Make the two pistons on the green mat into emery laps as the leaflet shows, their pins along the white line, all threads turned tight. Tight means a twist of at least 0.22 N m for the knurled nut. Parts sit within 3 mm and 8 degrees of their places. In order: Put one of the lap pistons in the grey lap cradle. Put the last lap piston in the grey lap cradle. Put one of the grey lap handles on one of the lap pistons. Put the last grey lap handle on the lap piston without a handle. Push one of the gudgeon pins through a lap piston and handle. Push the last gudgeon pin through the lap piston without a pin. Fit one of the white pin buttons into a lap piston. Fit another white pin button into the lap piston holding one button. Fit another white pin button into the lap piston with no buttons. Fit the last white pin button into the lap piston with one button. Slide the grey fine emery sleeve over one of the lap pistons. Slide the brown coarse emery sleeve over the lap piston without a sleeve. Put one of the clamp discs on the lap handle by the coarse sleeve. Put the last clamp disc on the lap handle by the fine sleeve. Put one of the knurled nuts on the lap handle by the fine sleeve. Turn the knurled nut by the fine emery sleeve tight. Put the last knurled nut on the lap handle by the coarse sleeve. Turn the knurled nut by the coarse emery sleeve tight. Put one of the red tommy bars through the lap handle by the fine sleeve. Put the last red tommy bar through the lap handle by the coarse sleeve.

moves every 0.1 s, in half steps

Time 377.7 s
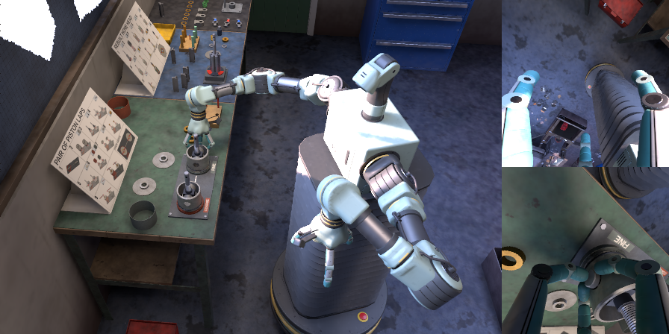C548 R453838582499597474500474403017t500496630i522511631m480509631e519780624 L553753406500600500413500550142t500582647i571459647m429459647e606724370

Ri506505503m495507503
Ri506505503m496508503
Ri506505503m496509503
Ri507504502m496509503
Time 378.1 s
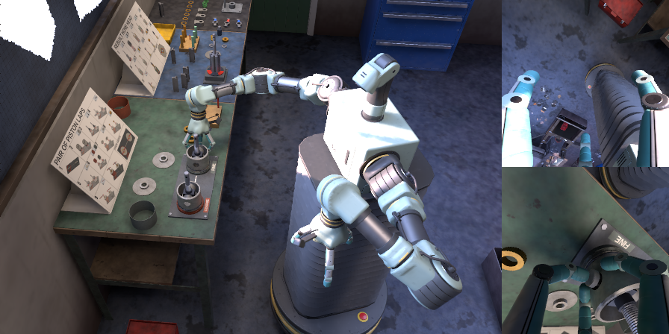C548 R453838582499597475499475403028t500497630i529517636m475514634e519780624 L553753406500600500413500550142t500582647i571459647m429459647e606724370

Ri508504502m495508502
Ri508504502m495508502
Ri508504501m494507502
Ri508504501m494506502
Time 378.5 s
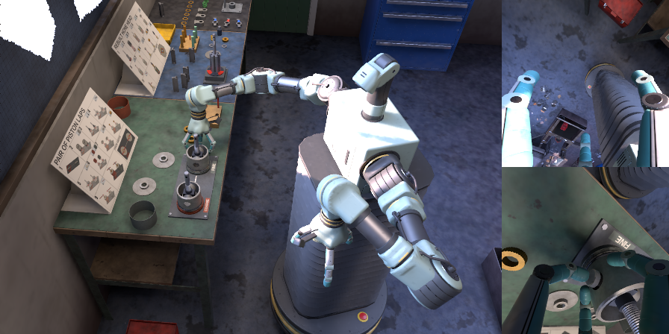C548 R453838583499597475499475403038t500497630i538522638m470517636e519780624 L552753406500600500413500550142t500582647i571459647m429459647e606724370

Ri508504501m493505502
Ri508504501m493505502
R501498494i508505500m493505501
R504498493i507504500m493506501
